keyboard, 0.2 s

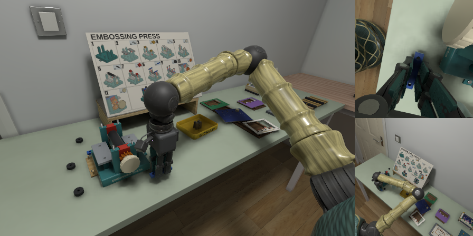R -32 411 411, 0 100 0, -54 0 84, 15. Base. Camera 458, 2 49 87, 100 -5 0

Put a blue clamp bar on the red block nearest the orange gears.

> r46 x6
